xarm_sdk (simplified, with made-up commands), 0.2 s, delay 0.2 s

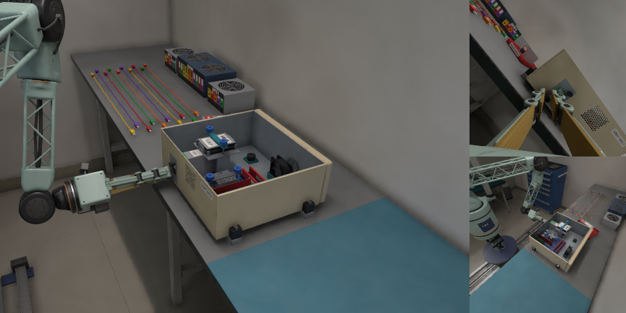R 603 394 842, 100 -1 0, 0 -71 71, 17. Base. Camera 282 -554 1512, 44 73 -52, 87 -49 5
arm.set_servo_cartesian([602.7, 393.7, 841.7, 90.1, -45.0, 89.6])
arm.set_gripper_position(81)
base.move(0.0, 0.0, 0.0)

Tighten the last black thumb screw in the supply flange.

arm.set_servo_cartesian([602.2, 388.1, 845.1, 93.1, -81.0, 86.9])
arm.set_gripper_position(42)
base.move(0.0, 0.1, 0.0)
